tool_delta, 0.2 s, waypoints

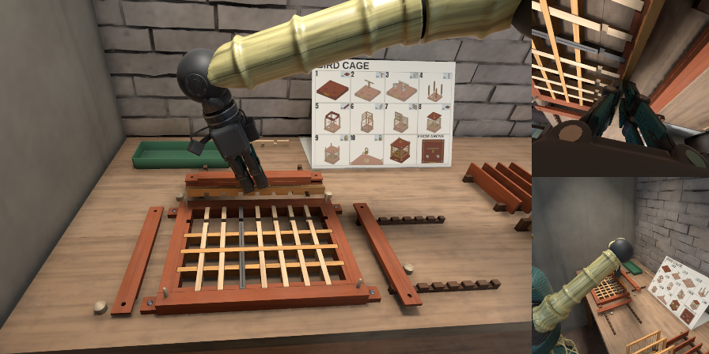R -11 359 507, 38 93 2, -8 1 100, 8. Camera 450, 2 57 82, 100 -4 0

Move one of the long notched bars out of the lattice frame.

R505535512499500500492
